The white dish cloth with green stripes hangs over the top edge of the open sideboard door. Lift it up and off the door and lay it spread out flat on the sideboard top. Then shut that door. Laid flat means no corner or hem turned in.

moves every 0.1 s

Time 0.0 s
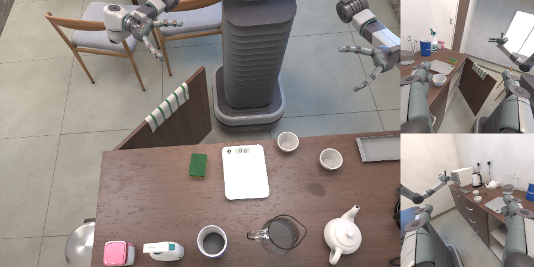C565 R457703440589511456454515412126t500425646i512574647m488574647e443741540 L615717409403508477476480595126t500575645i512426647m488426647e646744508

R500499501 L500499501
R500501499502501501500
R499503494504503503500
R497508487509506506500t500502501i500499501m500499501
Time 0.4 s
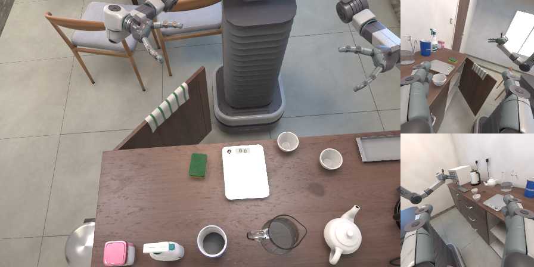C565 R457704439588514454452517414126t500425646i512574647m488574647e442740540 L615717409403508477476480595126t500575645i512426647m488426647e646744508

R495514480514509509500t500508503i500494502m500494502
R494521473519513513500t500504500i500496500m500496500
R493526469521516516500t500506502i500495502m500495502
R493529468522518518500t500498498i500502498m500502498
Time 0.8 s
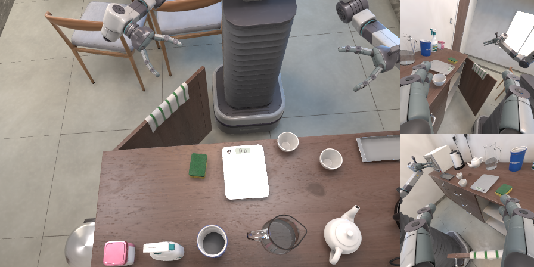C565 R453713428575540447435528429121t500431647i512569648m488569648e431734538 L615717409403508477476480595126t500575645i512426647m488426647e646744508

R494531470521520520500t500501499i500498499m500498499
R495533472518521521500t500500498i500499498m500499498
R496534475516522521500t500503499i500497499m500497499
R497537478514523522500t500504499i500496499m500496499e476473478
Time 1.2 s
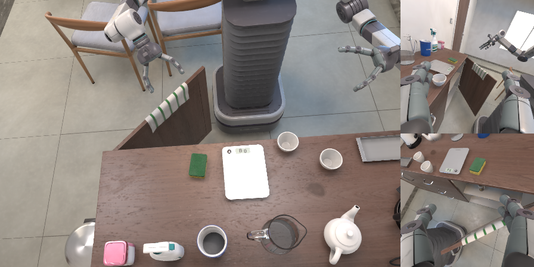C565 R449731414538576447409520464116t500433646i512566647m488566647e418722533 L615717409403508477476480595126t500575645i512426647m488426647e646744508

R497538482511523522500t500504500i500495500m500495500e481476474
R497540486508524522500t500506500i500495500m500495500e485480472
R495542488505525523500t500503500i500494500m500494500e492488469
R494544492502527523500t500507500i500495500m500495500e502501470
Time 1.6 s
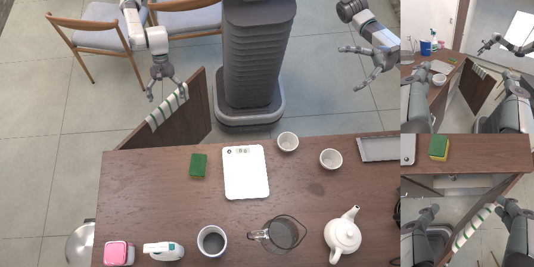C565 R446750408493587451400491499104t500439646i512559646m488559646e411714522 L615717409403508477476480595126t500575645i512426647m488426647e646744508

R492543495498527520500t500508500i500494500m500494500e513516476
R491538499495524516500t500509500i500490500m500490500e514517484
R491531502494519511500t500507500i500494500m500494500e508509490
R490523504494515507500t500505500i500494500m500494500e500499492
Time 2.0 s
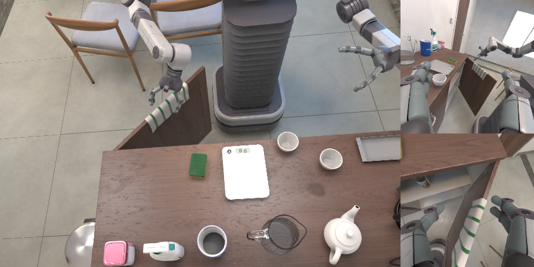C565 R442763407462580454408473528087t500448646i512551646m488551646e415718515 L615717409403508477476480595126t500575645i512426647m488426647e646744508

R491523504494514506500t500499500i500496500m500496500e490483482
R483525505490516502500t500495500i500499500m500499500e481464477
R472528508486519497500t500501500i500495500m500495500e477452480
R464526512486519491500t500508500i500494500m500494500e479454492
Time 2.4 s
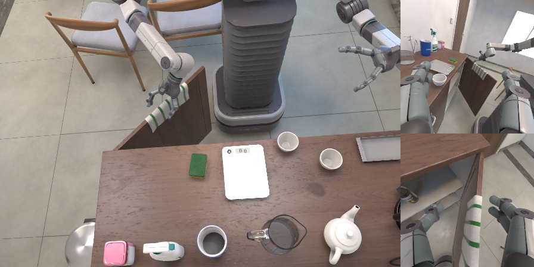C565 R435775409449572454418476553085t500446646i512548646m488548646e408706507 L615717409403508477476480595126t500575645i512426647m488426647e647744508

R464517511488515487500t500513500i500494500m500494500 L500498502
R471510510490510486500t500511499i500495500m500495500
R480505507494505489500t500508499i500495500m500495500
R490500503497502493500t500503500i500495500m500495500
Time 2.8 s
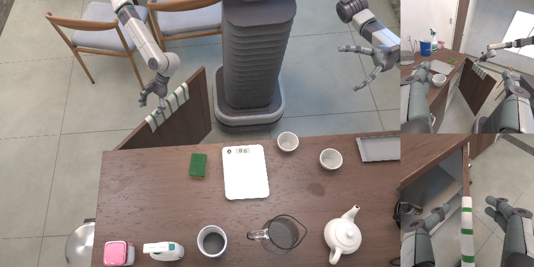C565 R422780413453574451426497567064t500460645i512541646m488541646e402692510 L615717409403508477476480595126t500575645i512426647m488426647e647744508

Rt500503500 L501500500
Rt500500501i500499500m500499500
Rt500504500i500497500m500497500
Rt500510498i500492499m500492499
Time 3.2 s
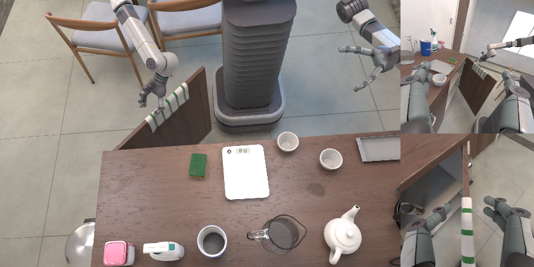C565 R422780413455574451426500567057t500463645i512537646m488537646e402691511 L615717409403508477476480595126t500575645i512426647m488426647e647744508

Rt500500499i500499500m500499500
Rt500497500
R501497502
hold
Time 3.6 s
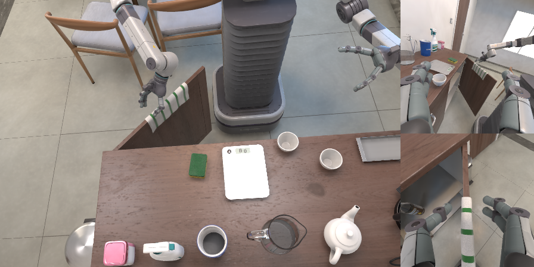C565 R422780413455574451426500567057t500463645i512537646m488537646e402690511 L615717409403508477476480595126t500575645i512426647m488426647e647744508

hold
hold
R499503500
R498509499
R497517496
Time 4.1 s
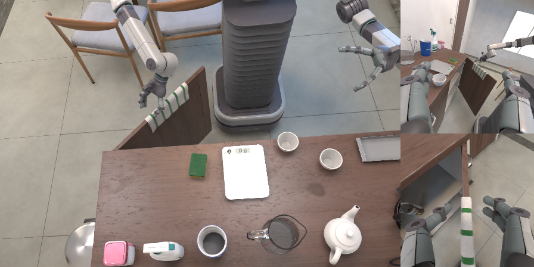C565 R421782413455574451426500567057t500462645i512537646m488537646e402692511 L615717409403508477476480595126t500575645i512426647m488426647e647744508

R497523494
R497526494
R497524496e507517496
R499520498499499500500e504504488
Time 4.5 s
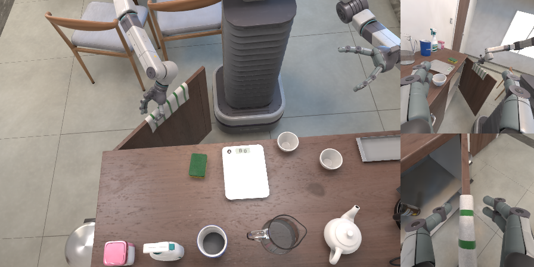C565 R420792410455575451426500567057t500462645i512537646m488537646e405700510 L615717409403508477476480595126t500575645i512426647m488426647e647744508

R500515499e502494482
R500510500e501492483
R499506501e501494488
R500503502
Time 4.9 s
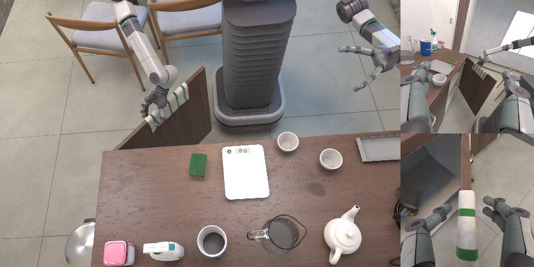C565 R420798410455574450426500567057t500462645i512537646m488537646e405698504 L615717409403508477476480595126t500575645i512426647m488426647e647744508

hold
hold
Rt500505500i500495500m500495500
hold
Ri500495500m500495500
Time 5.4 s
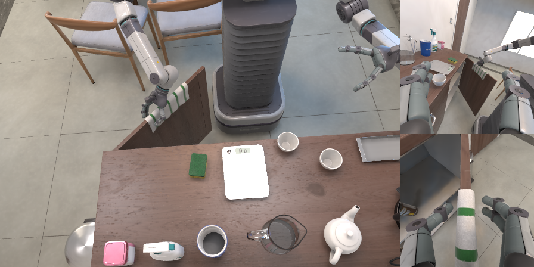C565 R420798410455574450426500567053t500465645i512535646m488535646e405697503 L615717409403508477476480595126t500575645i512426647m488426647e646744508

Rt500504500i500495500m500495500
Rt500504500i500495500m500495500
Rt500504500i500495500m500495500
Rt500504500i500495500m500495500
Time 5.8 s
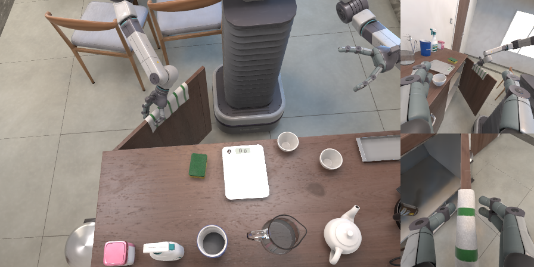C565 R420798410455574450426500567041t500470645i512528646m488528646e405697503 L615717409403508477476480595126t500575645i512426647m488426647e647744508

Rt500504500i500495500m500495500
Rt500504500i500495500m500495500
Rt500504500i500495500m500495500
Rt500504500i500495500m500495500
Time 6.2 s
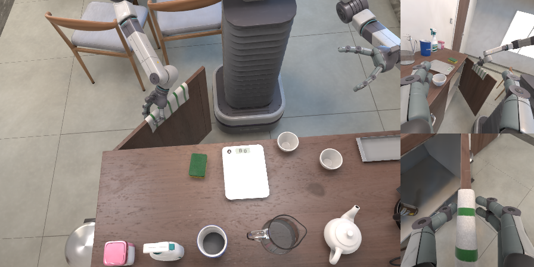C565 R420798410455574450426500567032t500474645i512523646m488523646e405697503 L615717409403508477476480595126t500575645i512426647m488426647e647744508

Rt500504500i500495500m500495500
Rt500504500i500495500m500495500
Rt500504500i500495500m500495500
Rt500504500i500495500m500495500
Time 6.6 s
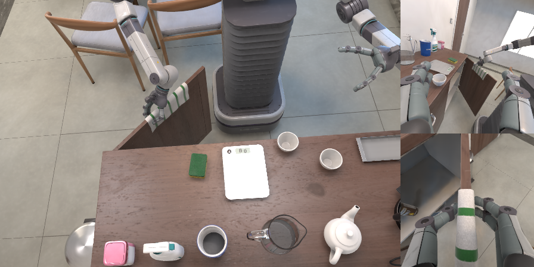C565 R420798410455574450426500567021t500479645i512518646m488518646e405697503 L615717409403508477476480595126t500575645i512426647m488426647e647744508

Rt500504500i500495500m500495500
Rt500504500i500495500m500495500
Rt500505500i500494500m500494500
Rt500501499i500493499m500493499
Rt500501499i500492499m500492499
Rt500507498i500494498m500494498
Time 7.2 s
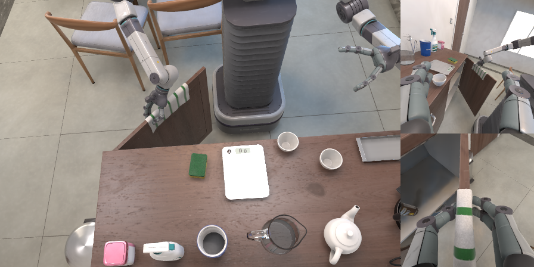C565 R420798410455574450426500567018t500479646i512515648m488514648e405697503 L615717409403508477476480595126t500575645i512426647m488426647e647744508

Rt500514496i500491496m500491496
Rt500520493i500487494m500488494
Rt500520492m500487494
hold
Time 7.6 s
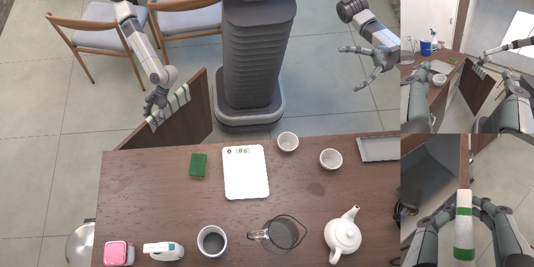C565 R420798410455574450426500567017t500479646i512514648m488513647e405697503 L615717409403508477476480595126t500575645i512426647m488426647e647744508

hold
hold
hold
hold
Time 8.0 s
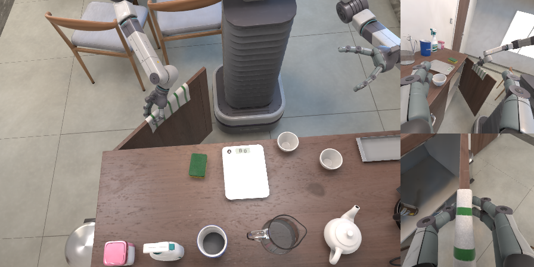C565 R420798410455574450426500567017t500479646i512514648m488513647e405697503 L615717409403508477476480595126t500575645i512426647m488426647e647744508

hold
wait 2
R500496501
R500492501
R500488501
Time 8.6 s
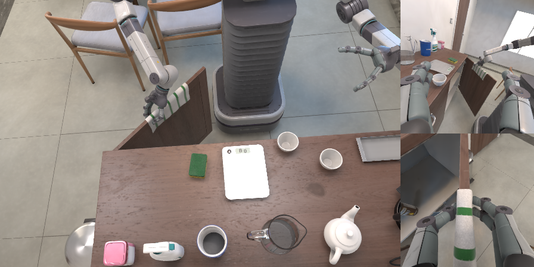C565 R419798410455574450426500567017t500479646i512514648m488513647e405697504 L615717409403508477476480595126t500575645i512426647m488426647e647744508

R501484500
R501483500
R502482501
R502483501
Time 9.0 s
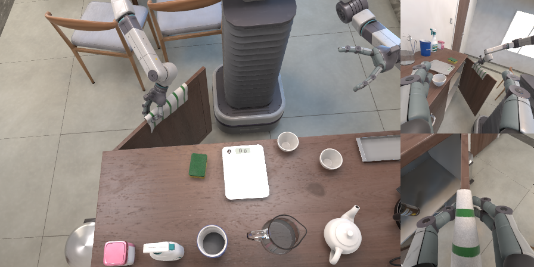C565 R419793410455574450426500567017t500480646i512514648m488514647e404694504 L615717409403508477476480595126t500575645i512426647m488426647e646744508

R501486501
R500489502
R502491502t500509497
R502492501t500507498m500489496
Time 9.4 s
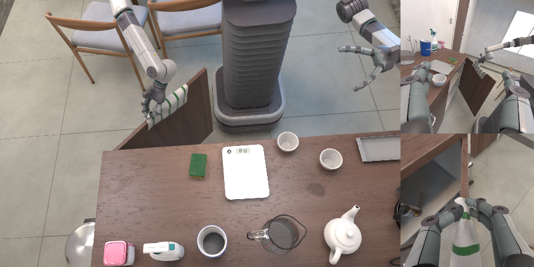C565 R420788410455574450426500567000t500492642i512504644m488506644e403691505 L615717409403508477476480595126t500575645i512426647m488426647e646744508

R501493501t500507497i500495498
R500494501t500508497i500494498m500493497
hold
R500500501
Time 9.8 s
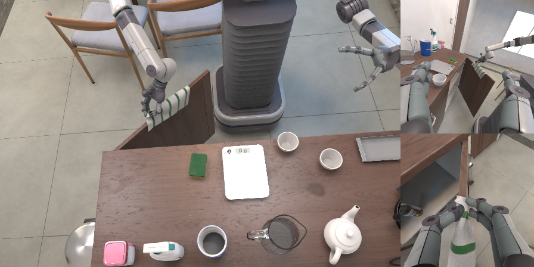C565 R420786410455574450426500567000t500492643i512505644m488505645e402690505 L615717409403508477476480595126t500575645i512426647m488426647e647744508

Rm500492497
Ri500493497
hold
Rt500509496
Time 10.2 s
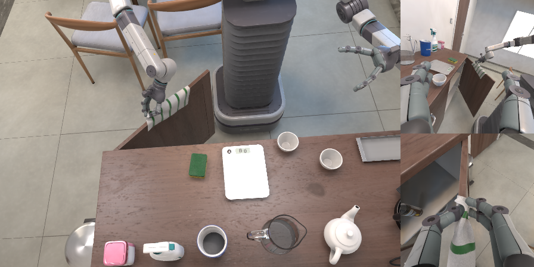C565 R420787410455574450426500567000t500492643i512505644m488505645e403690505 L615717409403508477476480595126t500575645i512426647m488426647e647744508

hold
R501498501t500512494i500490496m500489495 L500498501t500497500i500504500m500504500
R501493502t500516491i500487494m500486493 L496498500t500491500i500509500m500509500
R502486502t500517491i500486494m500485493 L491497499500500499500t500488500i500512500m500512500
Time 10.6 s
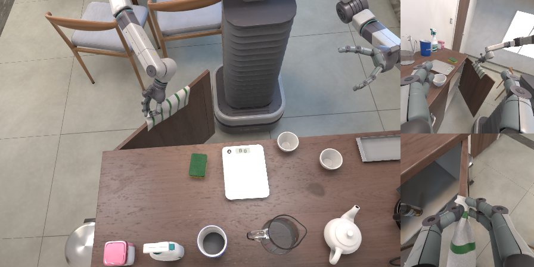C565 R420786410455574450426500567000t500492643i512504644m488505645e402690505 L615717409403508477476480595123t500571646i512431647m488431647e646744508

R503476503 L487496497501501498500t500489500i500511500m500511500
R505467504500499500500 L485494496501501498500t500492500i500511500m500511500
R507456504500497500500t500518490i500486493m500485492 L480494495501501497500t500494500i500511500m500511500
R510449505500495500500 L475494494501501497500t500495500i500511500m500511500
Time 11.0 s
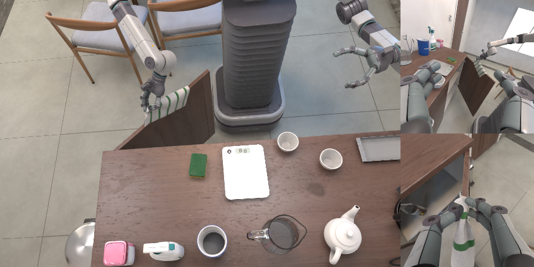C565 R422774411456574449424500565000t500492643i512504645m488505645e400682508 L608716407403512478476479595097t500559646i512445647m488445647e646744506

R514441504500493500500 L470493493501502496500t500494500i500511500m500511500
R516440504500491500500 L468493492501502496500t500493500i500511500m500511500
R517435502500489500500 L465492491501501496500t500492500i500511500m500511500e490499484
R518437502500487500500 L464494491501501496500t500491500i500512500m500512500
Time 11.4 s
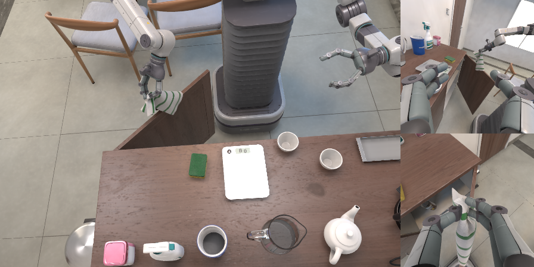C565 R428748412463574444417500555000t500492643i512504645m488505645e399665514 L594714404403518481477479595076t500551646i512458647m488458647e643743500

R521441501501485500500 L463494491500501497500t500491500i500512500m500512500
R524447499501482500500 L463495491500501497500t500491500i500510500m500510500
R528454496500478500500 L462496491500501497500t500491500i500505500m500505500
R530463494500475500500 L463496491500501497500t500490500i500504500m500504500e485498484
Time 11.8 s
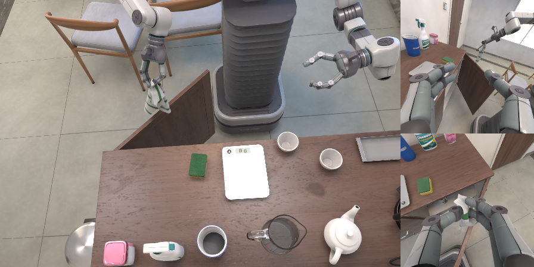C565 R438727411478575437405499532000t500492643i512504645m488505645e400653521 L578712400404522483478480595053t500540646i512470647m488470647e638742494

R534470492501472500500e500497506 L462497491499501498500i500501500m500501500
R535476490501470500500e499504500 L462497492498501498500t500494499i500507499m500507499
R536477489501469499500 L462499492498501498500i500501500m500501500
R536477489500469499500 L463500492497501499500t500496499i500503499m500503499
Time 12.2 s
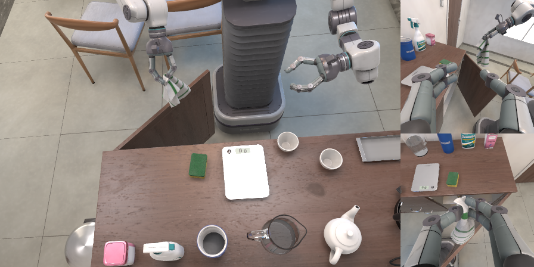C565 R451717407502575434400499496000t500493643i512504645m488505645e400652521 L563712397405525484479482596042t500532646i512474647m488474647e631741488

R535478490499469499500 L464501493497501499500t500497500i500498500m500498500
R534479491498469498500 L463500493497500499500
R531480491497470496500 L462501493496500499500e478499490
R528482491495472495500 L463503493495501499500
